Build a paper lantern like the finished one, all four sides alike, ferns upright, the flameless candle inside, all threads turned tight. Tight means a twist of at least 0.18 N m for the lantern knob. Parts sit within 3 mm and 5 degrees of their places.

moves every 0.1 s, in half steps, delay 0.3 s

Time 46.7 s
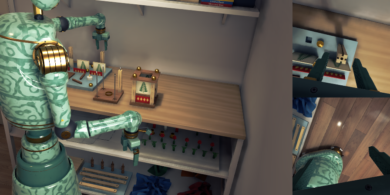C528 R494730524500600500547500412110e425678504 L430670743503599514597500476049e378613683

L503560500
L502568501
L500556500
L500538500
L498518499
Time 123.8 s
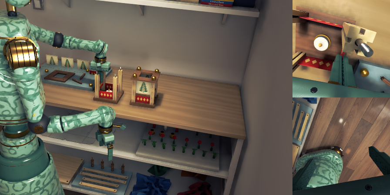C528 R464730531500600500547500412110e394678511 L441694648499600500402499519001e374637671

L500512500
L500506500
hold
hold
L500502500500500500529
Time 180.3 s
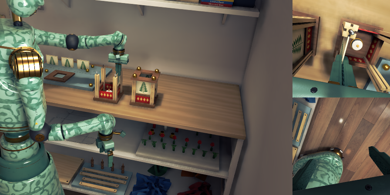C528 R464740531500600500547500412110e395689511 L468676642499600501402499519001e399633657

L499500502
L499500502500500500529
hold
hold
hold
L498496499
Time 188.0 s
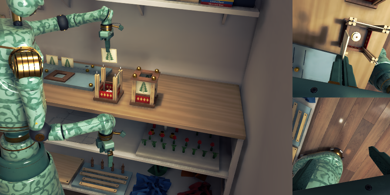C528 R464740531500600500547500412110e395689511 L453646661506600499480501402001e383611679

hold
hold
hold
L498506499
L498512499
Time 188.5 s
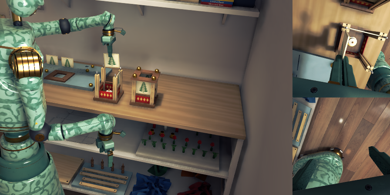C528 R464740531500600500547500412110e395689511 L455651658508600499481501402001e384615678

L498512499
L498508499
L497508500
L494510501
L496510499
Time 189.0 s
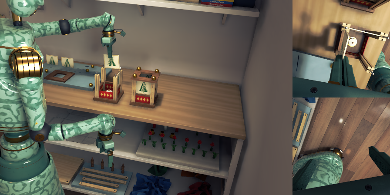C528 R464740531499600500547500412110e395689511 L455653658508600499481501402001e384616678

L498510499
hold
hold
hold
L504504501500502507500
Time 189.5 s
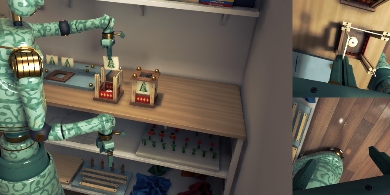C528 R464740531500600500547500412110e395689511 L455657658508600499481501402001e383618678

L508512499501502513500
L508522499502500511500
L504534501503500507500
L500554500
L498568499
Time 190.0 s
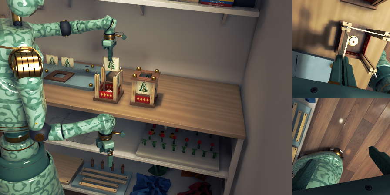C528 R464740531499600500547500412110e395689511 L456659657502600499480500402001e387618675

L500560500500500500500
L500542500
L498526499
L498516499
L500508500
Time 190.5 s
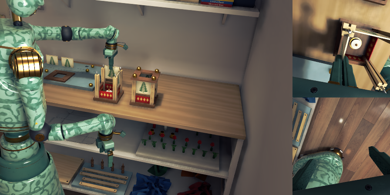C528 R464740531499600500547500412110e395689511 L456674658499600500480500402001e387627674

L500502500
hold
hold
L500502500500500500529
hold
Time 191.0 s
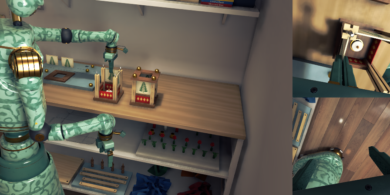C528 R464740531500600500547500412110e395689511 L456677658499600500480500402001e386628673

hold
hold
L498486499
L498468499
L496448502
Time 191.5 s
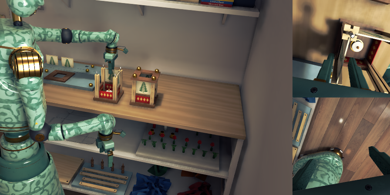C528 R464740531499600500547500412110e395689511 L456677658499600500480500402030e386628673

L490430507
L476434520
L459454537e465482531
L444480553500502500500
L431504564
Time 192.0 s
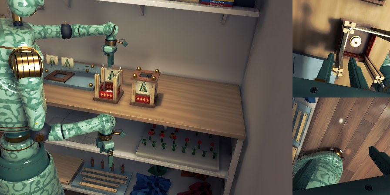C528 R464740531499600500547500412110e395689511 L454663660499600500480500402030e385620677

L425516569
L424520571
L424520571
L424520571500502500500
L423520572
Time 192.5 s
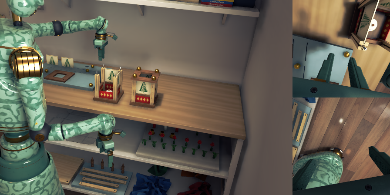C528 R464740531499600500547500412110e395689511 L437663675500600500479500402030e370621686

L423520572
L424520571
L425520572
L424520571502502501500
L424520571
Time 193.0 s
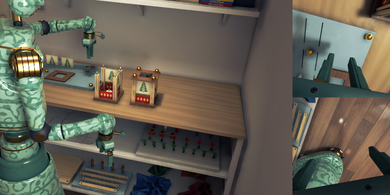C528 R464740531499600500547500412110e395689511 L416669695500600500478500402030e346623693

L424520571
L424518571
L424520571
L424520571501500498500
L424520571501502498500
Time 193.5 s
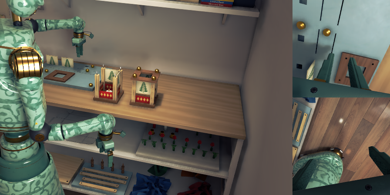C528 R464740531499600500547500412110e395689511 L395674715500600500478500403030e327622693

L425518572
L430518565
L439518557
L455522541
L476526522
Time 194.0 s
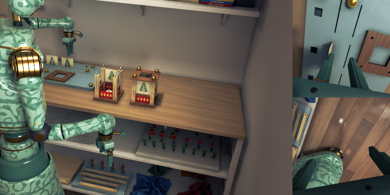C528 R464740531500600500547500412110e395689511 L372680736501600500477500403030e315618691

L491522509
L496510502
hold
hold
hold
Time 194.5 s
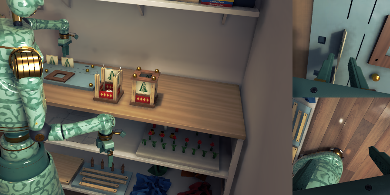C528 R464740531499600500547500412110e395689511 L365686742501600500477500403030e315619691

L503518500499502502500
L504536501
L504538501499502502500
L500530500
L498518499
hold
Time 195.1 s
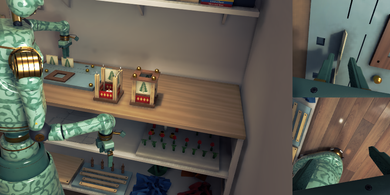C528 R464740531499600500547500412110e395689511 L365691743500600500476500403030e317622691

hold
hold
L500498500500500500470
hold
hold
hold
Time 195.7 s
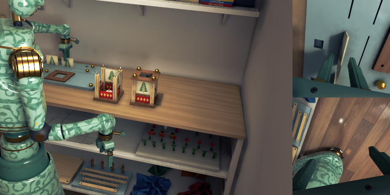C528 R464740531500600500547500412110e395689511 L365694742499600499475499403030e318623691

L498488499
L498470499
L501452496500504500500
L503438492500508500500
L514440481500514500500
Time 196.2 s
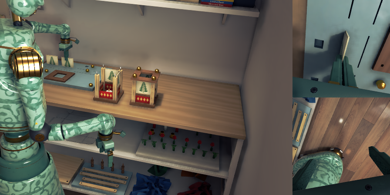C528 R464740531500600500547500412110e395689511 L365693743499600499475499403001e317622691

L531452461501522498500
L548464441500530497500
L557468428498534499500
L562472419498534499500
L563472417498534499500
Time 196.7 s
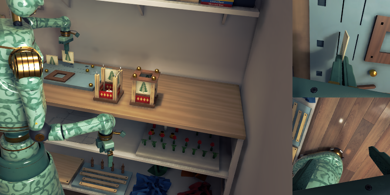C528 R464740531500600500547500412110e395689511 L369679738500600500465500406001e314618691

L564472418498536499500
L564472418498536499500
L564472418498536499500
L564472418498534499500
L564472418497534498500
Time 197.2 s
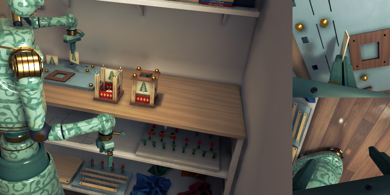C528 R464740531500600500547500412110e395689511 L386671717501600500436500423001e318619692

L564472418497534498500
L562472419498536499500
L562472419497536500500
L563472417497534500500
L564472418498534499500
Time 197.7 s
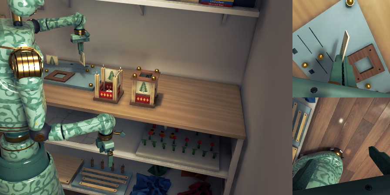C528 R464740531500600500547500412110e395689511 L406663692502600498412501452001e336623693

L563472417498536499500
L562472419498536499500
L562472421498534499500
L563472420498534499500
L557476425497532500500
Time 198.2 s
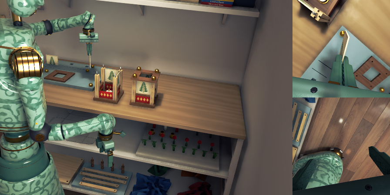C528 R464740531500600500547500412110e395689511 L424655669501600496401500484001e360621690

L545480439498526499500
L532494456498520499500
L518512476498514499500
L507518490498510499500e505508496
Le500500500
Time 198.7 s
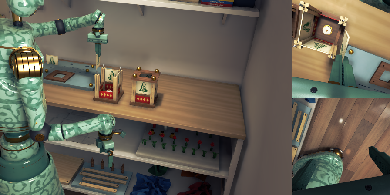C528 R464740531499600500547500412110e395689511 L440649650499600494401500514001e379618681

hold
hold
hold
L500506500
L499512502
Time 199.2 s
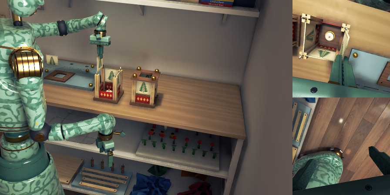C528 R464740531500600500547500412110e395689511 L441652648499600494402500520001e379619681

L499512502
L499508502
L500506503
L502506504
L500508503
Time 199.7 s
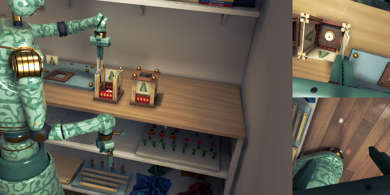C528 R464740531499600500547500412110e395689511 L441654648499600493402500519001e379621681

L498508499
L498506499
hold
hold
hold
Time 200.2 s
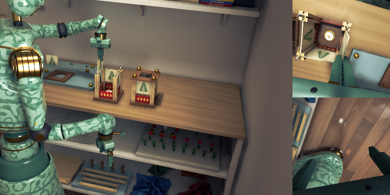C528 R464740531499600500547500412110e395689511 L442656649499600494402501519001e379622681

L499504494506500499500
L499514492510498500500
L499530494510498500500
L500546497
L500560497502500501500
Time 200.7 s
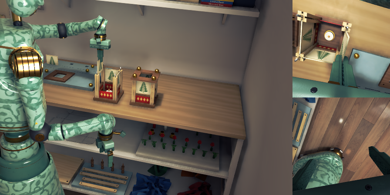C528 R464740531500600500547500412110e395689511 L441658648499600497402500519001e379623680

L498564499
L498552499
L500536500
L500522500e496526492
L500514500e496520495
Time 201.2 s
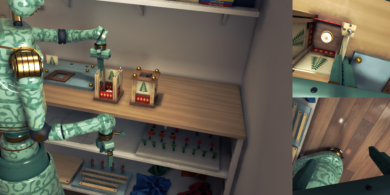C528 R464740531499600500547500412110e395689511 L441673648499600500402499519001e378633678

L498508499
hold
hold
L498502499500500500529
hold
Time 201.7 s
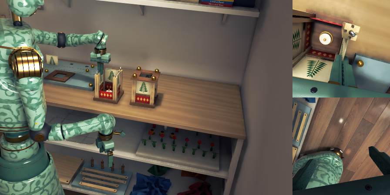C528 R464740531500600500547500412110e395689511 L441677648499600500402499519001e378636677

L500500500
hold
L498494499
L498480499
L497462500
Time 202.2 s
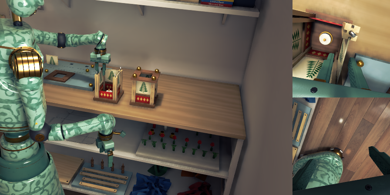C528 R464740531500600500547500412110e395689511 L441677648499600500402499519030e378637677

L494448505
L486446512
L470460525
L452476539
L436488550
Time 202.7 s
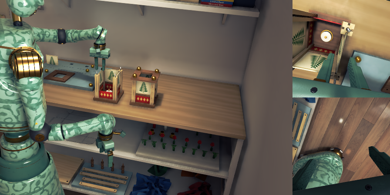C528 R464740531499600500547500412110e395689511 L440667649499600500402499518030e377629680

L430494558500500500500
L437500553e428504527
L451504541
L470514525
L486520512
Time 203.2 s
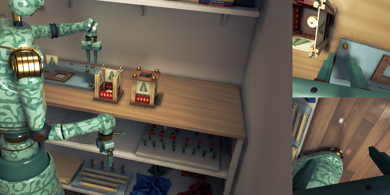C528 R464740531500600500547500412110e395689511 L424663662500600500402500518030e359626689

L495514504
hold
L500500500
hold
B500500501
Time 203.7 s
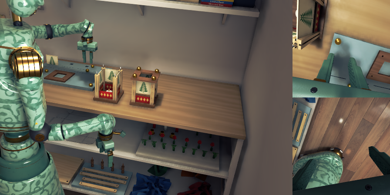C528 R464740531500600500547500412110e395689511 L420667666499600500402499518030e354628690

B498502511
B495506528
B492509543
B491511550
B491510546
B494507532
B497503515
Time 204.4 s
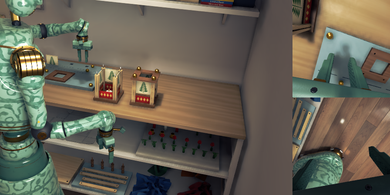C528 R462740544499600500555500416110e395689518 L405667674499600500400499509030e334628692

hold
hold
hold
hold
hold
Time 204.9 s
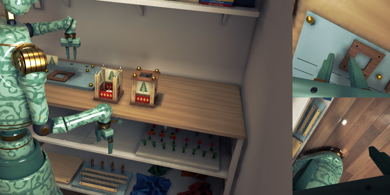C528 R459740554499600500562500421110e395689522 L392667679499600500400499501030e323628691

Le496480505
Le494460508
Le494454508
Le495452506
Le496452505
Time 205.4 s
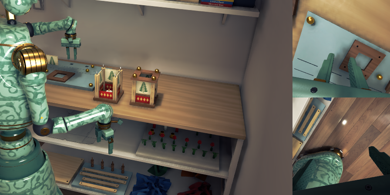C528 R459740554499600500561500421110e395689522 L392667679499600500400499501030e323627692

Le498452503
Le499452502
Le500456500
Le501468498
hold
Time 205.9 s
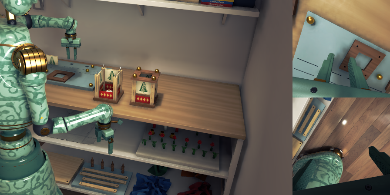C528 R459740554499600500561500421110e395689522 L392667679499600500400499501030e322614693

hold
hold
hold
L485506507
L467512518
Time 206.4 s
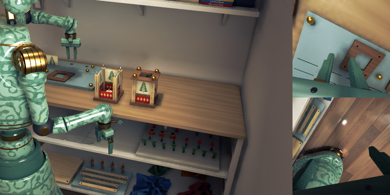C528 R459740554499600500561500421110e395689522 L392667679499600500400499501030e322607693

L449518530
L435526539
L425530545
L420530548
L419530547
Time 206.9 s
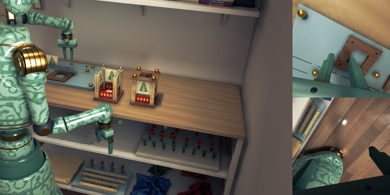C528 R459740554499600500561500421110e395689522 L381671685499600500400499501030e310610693

L419532547
L418532549
L419532550
L420532548
L420530548
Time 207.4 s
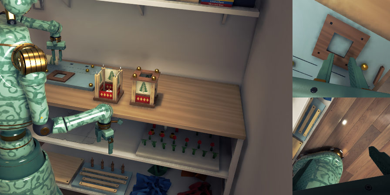C528 R459740554499600500561500421110e395689522 L361679697499600500400499501030e292613689

L419530550501500498500
L418532549
L419532547
L421532547
L432530542
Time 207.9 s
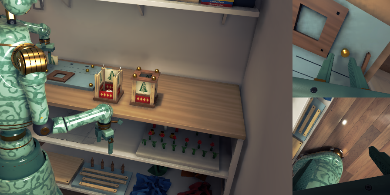C528 R459740554499600500561500421110e395689522 L338688711500600499400500501030e277613682

L444528533
L466526520
L484526508
L496516502
hold
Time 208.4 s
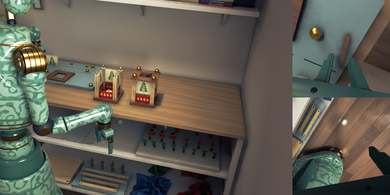C528 R459740554500600500561500421110e395689522 L320697722500600499400500501030e271612678

hold
L500498500
L500502500
L501514498
L502526497500498503500
L503528500
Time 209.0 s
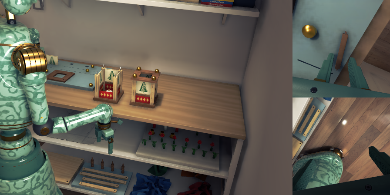C528 R459740554500600500561500421110e395689522 L319700722500600500400500501030e272612678

L500524500
L498514499
hold
hold
L501498498500500500470
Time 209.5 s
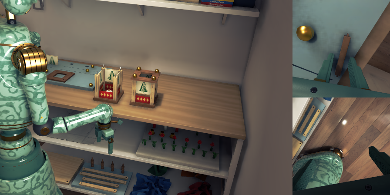C528 R459740554499600500561500421110e395689522 L319706722499600500400499500030e274614680

hold
hold
hold
L500496500
L501478498500498500500
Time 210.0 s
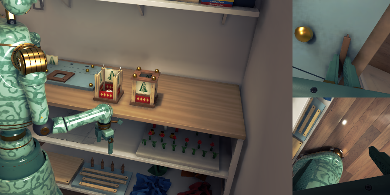C528 R459740554500600500561500421110e395689522 L319706722499600500400499500011e274614680

L507460493500494500500
L527454480498488499500
L547458465497482500500
L567464452497478500500
L582470441498476499500
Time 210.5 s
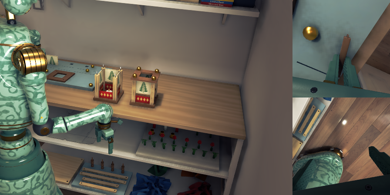C528 R459740554500600500561500421110e395689522 L322699720499600500400499495011e272612679

L587474437498474499500
L586474436497474500500
L586472436497474500500
L587472437498474499500
L587472437498474499500
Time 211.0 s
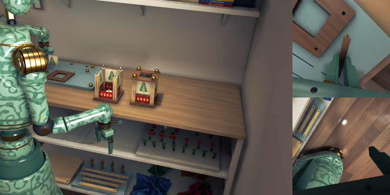C528 R459740554500600500561500421110e395689522 L344691705499600499404499472011e279614683

L587472437498474499500e569500528
L587474437498474499500
L586472439497474498500
L585472438497474498500
L586472436498474499500
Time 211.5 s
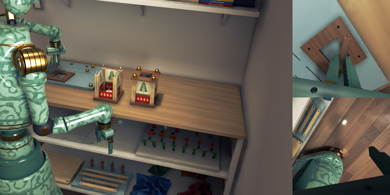C528 R459740554500600500561500421110e395689522 L369683688500600498414499449011e297615691

L587474437498476499500
L587472437498474499500
L585472438500474497500
L585472438500474497500
L586472439498474499500
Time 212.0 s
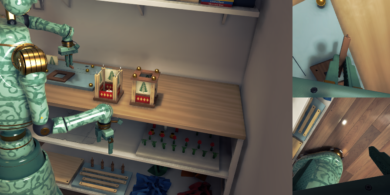C528 R459740554500600500561500421110e395689522 L391677673502600497427499432011e318614693

L587472437498476499500
L587472437500476497500
L586472439500474497500
L585472438498474496500
L586472439498476496500
